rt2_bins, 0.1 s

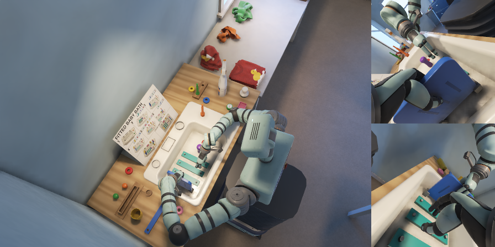R 353 72 103, 0 0 -100, 17 99 0, 28, tips 13 19 105, 18 59 105, 3 59 105. L 422 222 114, 2 5 -100, 0 100 5, 12, tips 12 -25 104, 17 -50 105, 3 -50 105. Base. Camera 93 508 1597, 29 -37 -88, -87 -48 -8

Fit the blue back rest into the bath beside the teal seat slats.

0 128 128 128 128 128 128 165 128 128 128 128 128 128 128 128 128 128 129 126 127 128 128 255 128 128 128 128 128 128 128 128 128 128 128 128
